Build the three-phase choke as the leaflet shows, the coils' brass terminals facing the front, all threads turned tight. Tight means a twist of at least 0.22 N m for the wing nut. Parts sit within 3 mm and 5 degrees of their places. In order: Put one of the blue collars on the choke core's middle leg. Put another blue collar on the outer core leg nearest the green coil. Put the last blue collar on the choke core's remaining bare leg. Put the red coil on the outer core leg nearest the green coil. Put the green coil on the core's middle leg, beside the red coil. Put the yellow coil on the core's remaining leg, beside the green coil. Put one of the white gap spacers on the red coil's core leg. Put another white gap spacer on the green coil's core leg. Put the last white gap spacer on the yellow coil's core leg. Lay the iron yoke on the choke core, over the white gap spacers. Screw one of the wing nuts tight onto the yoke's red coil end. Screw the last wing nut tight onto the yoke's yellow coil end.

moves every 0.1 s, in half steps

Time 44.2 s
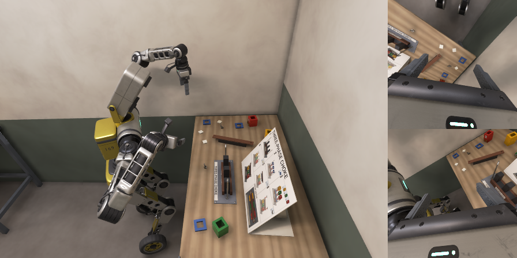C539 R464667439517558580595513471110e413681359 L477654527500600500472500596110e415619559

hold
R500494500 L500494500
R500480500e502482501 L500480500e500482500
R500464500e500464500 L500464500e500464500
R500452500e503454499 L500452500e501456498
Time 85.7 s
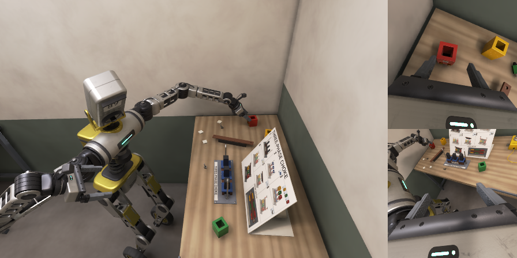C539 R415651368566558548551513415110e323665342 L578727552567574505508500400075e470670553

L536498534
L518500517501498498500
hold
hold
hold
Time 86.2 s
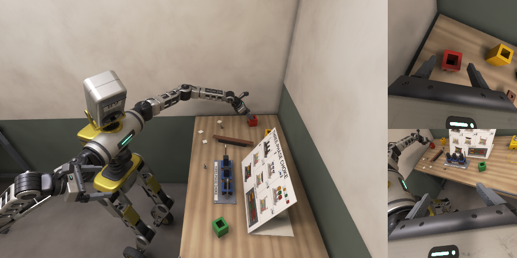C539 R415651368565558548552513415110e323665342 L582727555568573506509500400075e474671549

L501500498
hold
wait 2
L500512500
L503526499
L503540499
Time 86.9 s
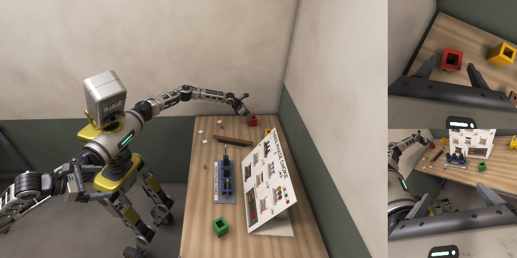C539 R415651368565558548552513415110e323665342 L582731555568573506509500400075e475672548

L501546498500502500492
L500542500
L502532501
L501518498
hold
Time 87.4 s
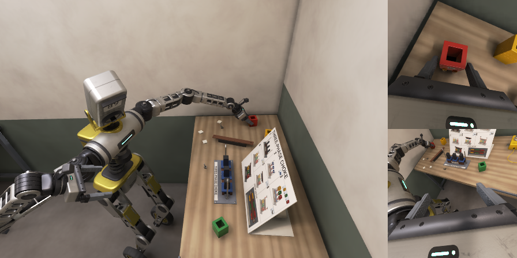C539 R415651368565558548552513415110e323665342 L583739554568573506508500400067e477676545

hold
L499500502500500500460
L500500500500500500460
L500500500500500500460
L500500500500500500490
L500500500500500500490
L500500500500500500490
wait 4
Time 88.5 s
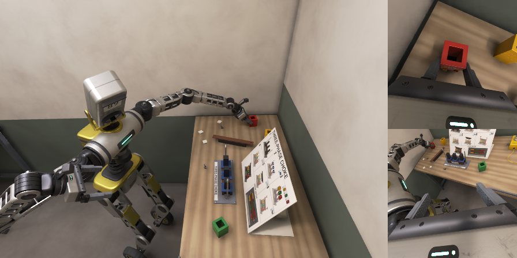C539 R415651368565558548552513415110e323665342 L582739554568573506509500400052e477676545

L500480500
L499456497
L495430481
L483418456
L470426431501502498500
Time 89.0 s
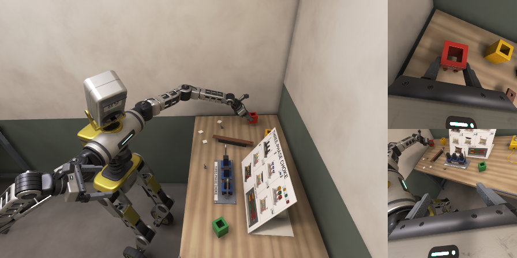C539 R415651368565558548552513415110e323665342 L580728550567574506509500400052e473671550

L463440413501504498500
L459450404498504499500
L458450402498504499500
L458448402499504497500
L460448403499504497500
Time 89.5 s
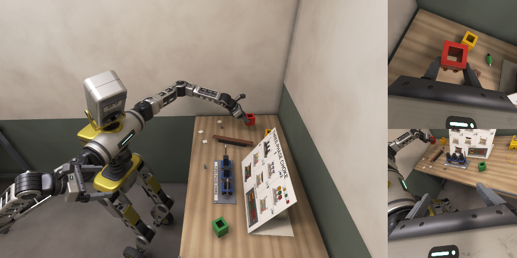C539 R415651368565558548552513415110e323665342 L570714526567574504506500400052e468667555

L459450404500506500500
L458448402
L458448402498504499500
L458450402498504499500
L458450402499504497500
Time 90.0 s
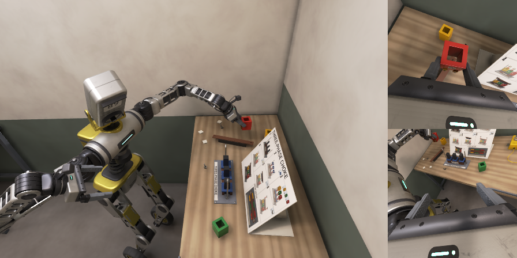C539 R415651368565558548552513415110e323665342 L558701501567574502503500400052e472666552

L458454399501506498500e531470465
L456476398e537470459
L456496398500504500500e537480454
L454514397498504499500
L456516398499504497500
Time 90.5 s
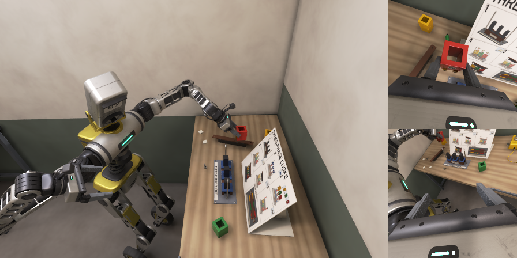C539 R415651368565558548551513415110e324666341 L547697473567574500499500400052e481661540

L456518398501504498500
L455522400500504500500
L455522400498504499500
L453520399499504497500e533498415
L453520399501504498500e529498406
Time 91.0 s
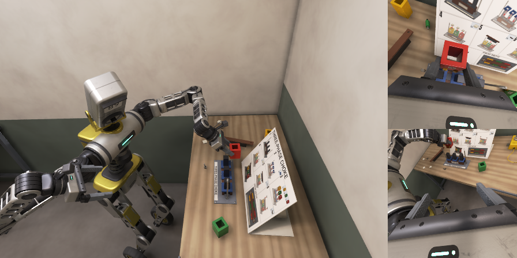C539 R415651368565558548552513415110e323665341 L534704446568574497496500400052e492661519

L455522400500504500500e523504405
L457520403498504499500e515508403
L461516410499504497500e508506411
L466514429
L477508451500502500500
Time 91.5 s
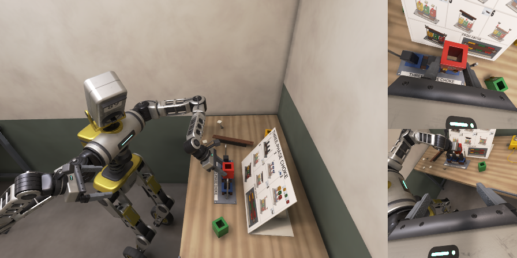C539 R415651367565558548552513415110e323665341 L524710421568574496493501400052e495662495

L488502475
hold
hold
hold
hold
L502504501
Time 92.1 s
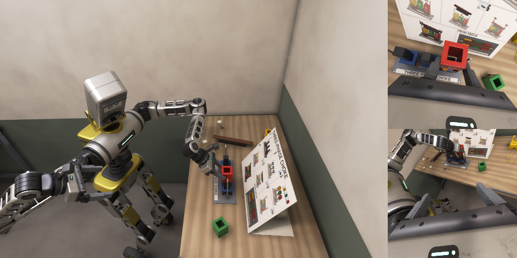C539 R415651368565558548552513415110e323665341 L522710418567574495492500400052e495663492

L504512502
L502514501
L500514500
L500516500
L499520502
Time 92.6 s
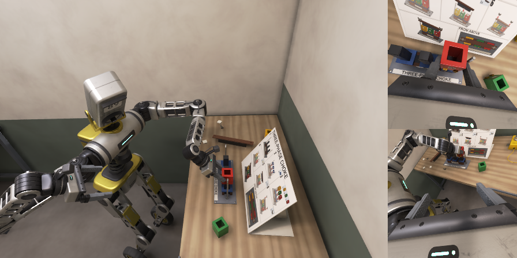C539 R415651368565558548552513415110e323665341 L523715418567574495492500400052e495665492

L497528501
L497536501501500498500
L500538500
L500536500
L497528501
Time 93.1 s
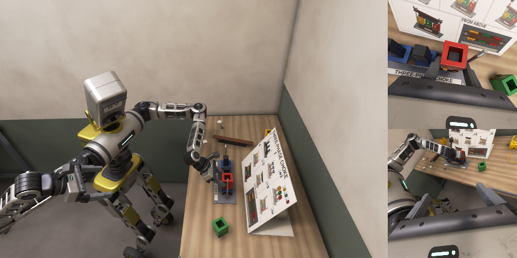C539 R415651368565558548552513415110e323665341 L523725418567574495492501400052e495671491

L497520501
hold
hold
L499500502
hold
hold
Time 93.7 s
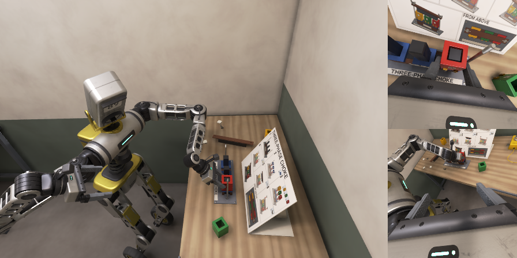C539 R415651368565558548552513415110e323665341 L523727418568573495492500400052e495672491

L500502500500500500510
L500502500502500501507
hold
hold
hold
hold
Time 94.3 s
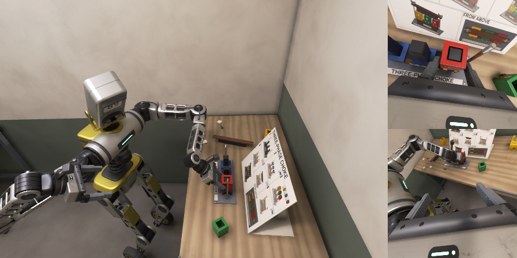C539 R415651368565558548552513415110e323665341 L523728418567574495492501400059e495672491

L492482502
L481462501500502500500
L473440494500512504500e502462513
Re500500500 L470426488500524509500e501452523
L476434482502540513500
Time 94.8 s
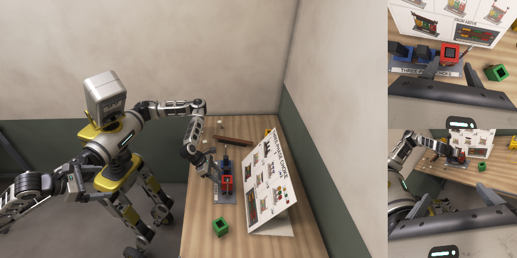C539 R415651368565558548552513415110e323665342 L517714417563576487479500402059e495665494

L483450477506552517500
L489462474507558520500
L493470476508560518500
L495476477511560517500
L496478477515558515500
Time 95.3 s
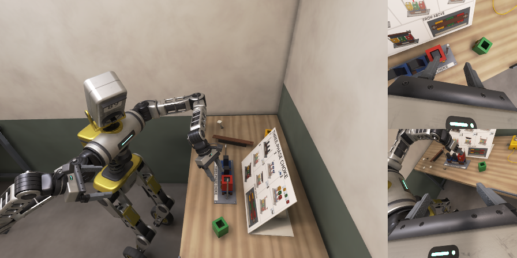C539 R415651368565558548552513415110e323665341 L514705410536587467432500427059e495660501

L496480477516560513500
L498482478517560511500
L499482481518558510500
L499482481518560508500
L500482484518560505500
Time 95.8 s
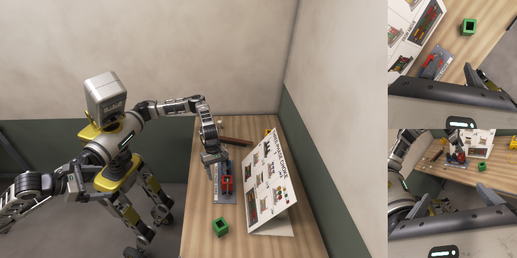C539 R415651368565558548552513415110e323665341 L514700405509595470404500474059e495658493

L502484485519560503500
L503484486520558502500
L504482484521558500500
L504482484520560497500
L506482485519560495500
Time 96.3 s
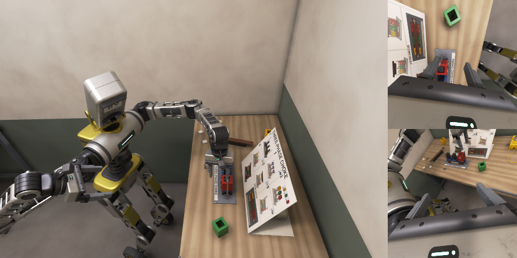C539 R415651368565558548551513415110e323665341 L515695401496599487404500528059e491655476

L507482488518556492500
L507482488516552491500
L508486490514542492500
L506492494508528493500
L504496497504514497500
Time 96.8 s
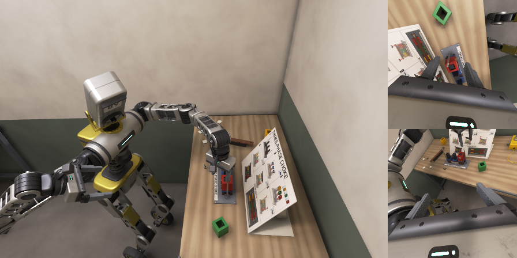C539 R415651368565558548552513415110e323665341 L516692398500600500421500562059e485651462

hold
L501500498
hold
hold
hold
B499500505
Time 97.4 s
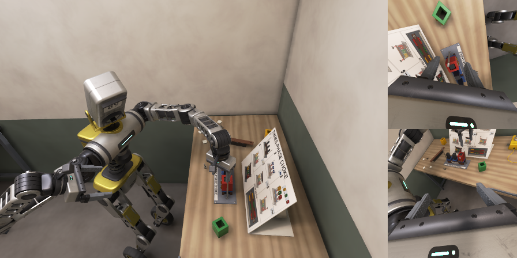C539 R415651368565558548552513415110e323665341 L517692398500600500422500562059e484651461

B499500513
B500500523
R502500501 L501500503 B501500533
B500500542
R502500501 B500500550
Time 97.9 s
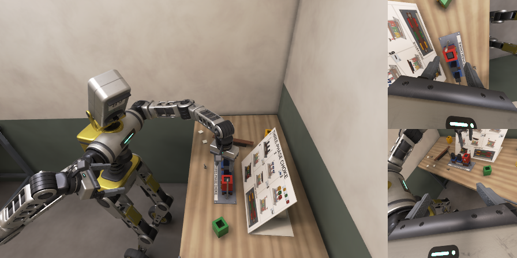C539 R424651372559558556561513422110e334665336 L522692414500600500415500553059e483651471

L499500502 B500500557
B500500564
R502500501 B500500570
B500500574
B500500577
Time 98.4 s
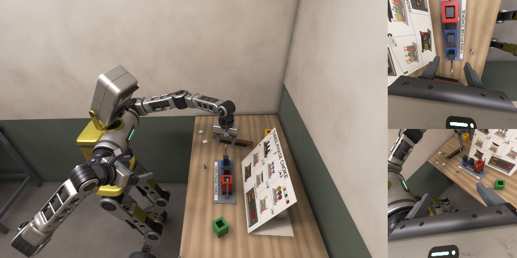C539 R444651384543558569579513440110e365665327 L527692450500600500404500529059e475651494

B500500580
L499500502 B500500581
B500500581
B500500579
R500500500 B500500577
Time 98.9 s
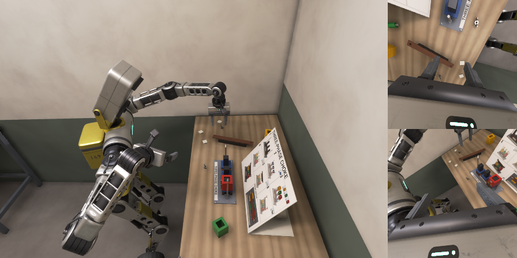C539 R461651405520558579593513466110e403665326 L521692493500600500400500499059e459651520

B500500573
B500500569
B500500563
B500500557
L501500498 B500500549
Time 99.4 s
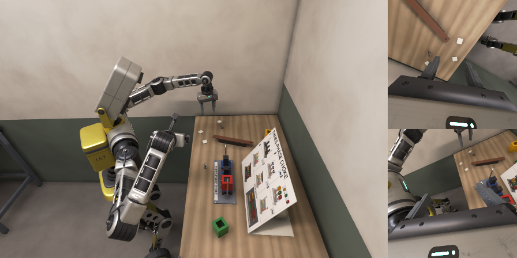C539 R471651425501558581599513490110e434665334 L507692524500600500403500475059e439651536

B500500541
R499500497 B500500532
B500500522
L501498498 B500500512
L502498496 B503500504
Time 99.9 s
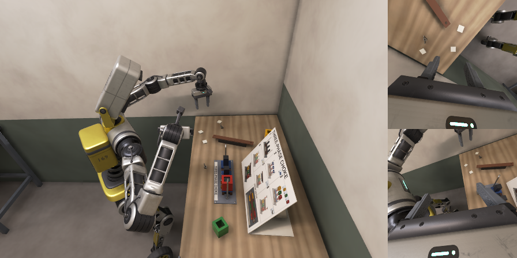C539 R473651432494558581599513499110e446665340 L501691535500600500406500466059e430651541

B513500500
L502502501 B528500500
R505502503 B543500500
B552500500
B554500500
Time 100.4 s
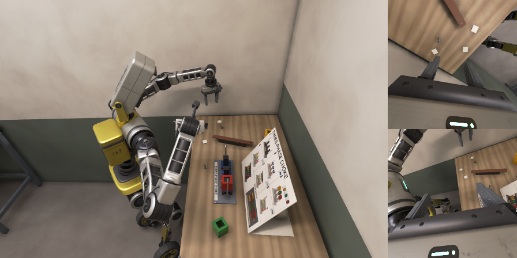C539 R489651442494558581599513498110e460665349 L518692545500600500406500467059e445651549

B550500501
B540500500
B524500500
B508500499
B499500496
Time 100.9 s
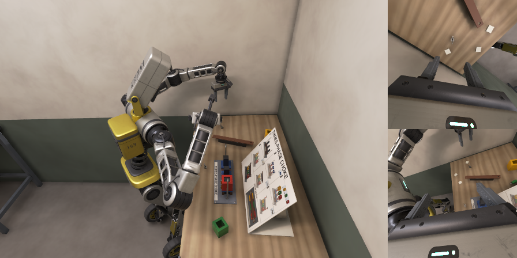C539 R502651450494558581599513499110e476665359 L530692553499600500406499467059e460651559

B498500489
B499500481
B500500473
L501500498 B501500466
B501500460
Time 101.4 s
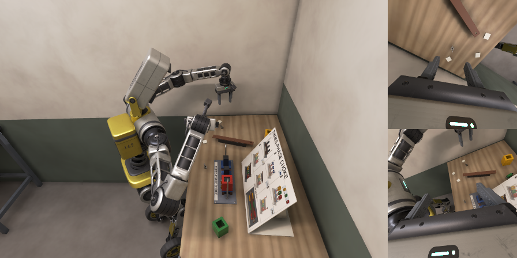C539 R499651442502558581599512489110e466665354 L537692541500600500403500476059e466651555

R501500498 L501500498500502500500 B500500453
B500500447
L499498497 B500500442
B500500437
R500500500 B500500432
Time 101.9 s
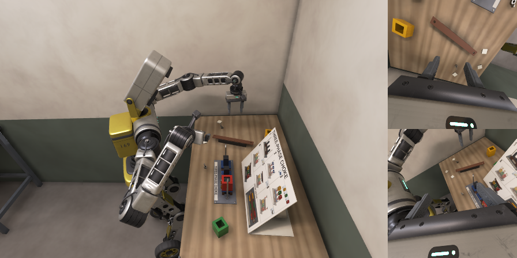C539 R491651424519558579594513468110e441665346 L549692513500600500400500498059e482651542

B500500428
B500500424
B500500421
L501500498 B500500419
B500500417
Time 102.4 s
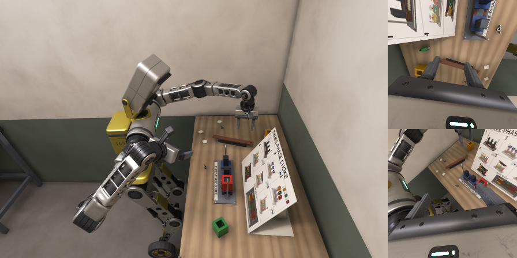C539 R474651404541558570581513442110e404665344 L556692471499600500404500527059e500651519

B500500416
B500500416
B500500416
B500500417
B500500418
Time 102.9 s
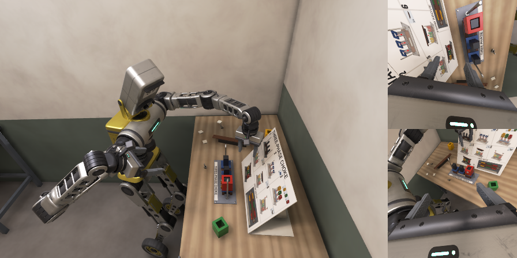C539 R450651388561558554559513420110e365665353 L549692427500600500417499556059e511651490

B500500421
B500500424
B500500427
B500500431
B500500436
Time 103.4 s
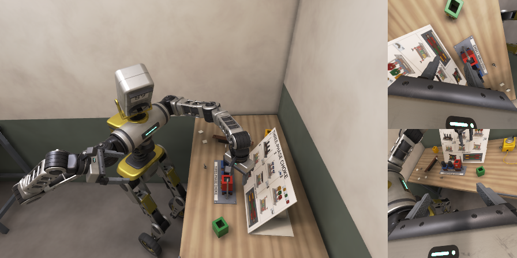C539 R426651382574558535534513407110e334665372 L532692392500600500436500577059e512651462

B500500441
L501500503 B500500446
B500500452
L502500501 B500500458
B500500465
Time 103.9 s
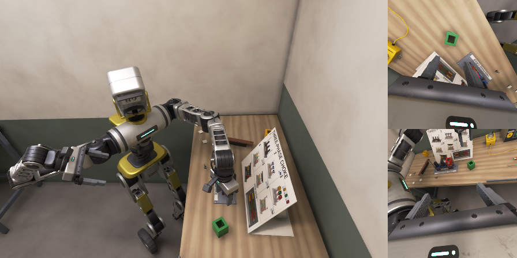C539 R410651381579558521516513402110e316665389 L516691372500600500451500587059e509651443

B500500472
R502500501 B500500479
L502500501 B500500487
B500500494
hold
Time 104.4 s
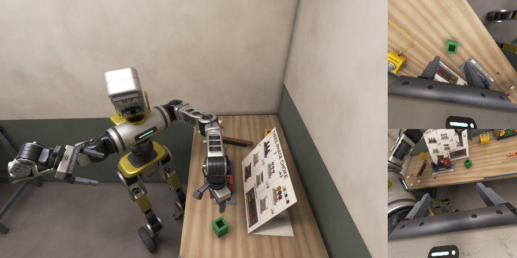C539 R405651382580558516511513401110e311665396 L510691366500600500456500590059e507651437

hold
L502516501
L504536502
L505560503500498500500
L505576503500498500517
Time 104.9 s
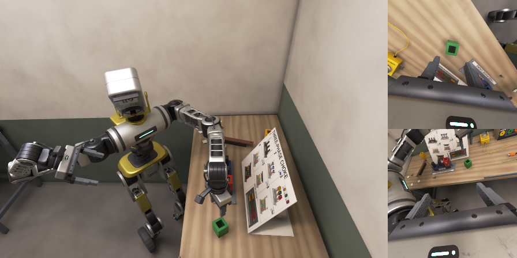C539 R405651382580558516511513401110e311665396 L511701367500600500455500589059e510655438

L506590506500498500500
L506594506
L508592507500498500500
L507582504500496500500
L505564503
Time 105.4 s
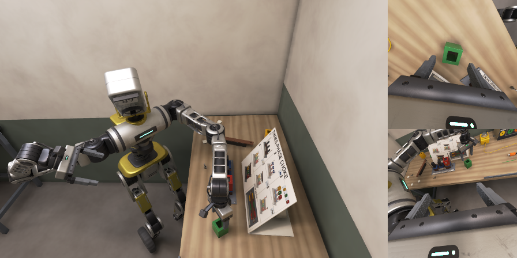C539 R405651382580558516511513401110e311665396 L513725368500600500453500588076e514667440

L504544502
L502522501
L502508501
hold
hold
hold
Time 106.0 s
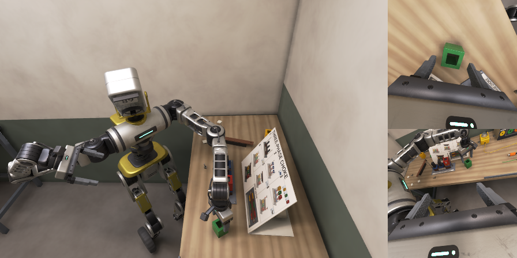C539 R405651382580558516511513401110e311665396 L513729368500600500453500588076e515670440

L498508499
L500520500
L500532500
L500536500498500499492
L500532500
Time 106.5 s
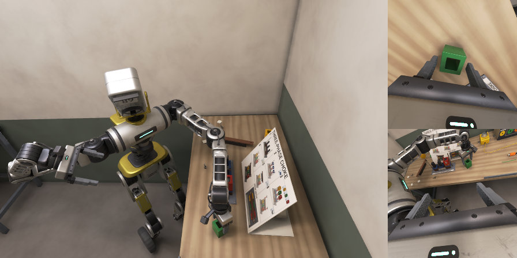C539 R405651382580558516511513401110e311665396 L513736368500600500453500588068e514673440

L502524501
L501514498
hold
L500500500
L500498500500500500460
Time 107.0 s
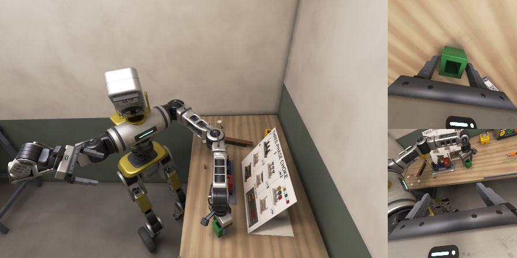C539 R405651382580558516511513401110e311665396 L513738368500600500453501588068e514675440

L500498500500500500460
L500500500500500500460
L500500500500500500490
L500500500500500500490
L500500500500500500490
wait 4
L500480500
L499458502500498500500
L502428505500492500500
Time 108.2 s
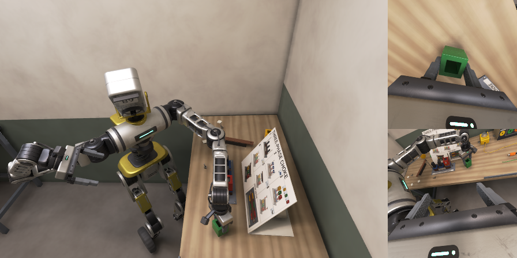C539 R405651381580558516511513401110e311665396 L513735368500600500453500588052e515673440

L504408514500482500500
L505404528500466500500
L507412541500452500500
L510428549500442500500
L511438550500440500500
